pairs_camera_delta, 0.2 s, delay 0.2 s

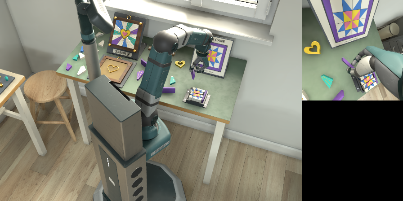R 220 -156 1791, -60 57 56, 80 34 50, 0, tips 18 42 123, 18 59 109, 5 40 64. Base. Camera 2108, 0 -66 -75

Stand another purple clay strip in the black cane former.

position x=-3 y=+24 z=-20 rotation rx=+0.0 ry=-29.2 rz=-33.2 grip=+1 thumb thumb_x=+1 thumb_y=+4 thumb_z=-2 index index_x=+0 index_y=-1 index_z=-1 middle middle_x=+0 middle_y=+0 middle_z=+1
